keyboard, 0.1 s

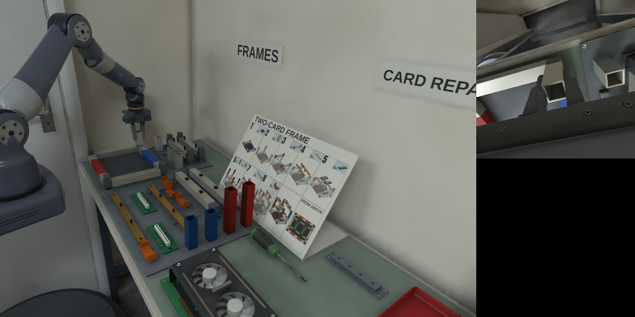R -413 478 1251, 0 100 0, 82 0 58, 24. Base. Camera 547, 2 41 91, 100 -5 0

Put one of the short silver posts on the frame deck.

> d1 f2 x24
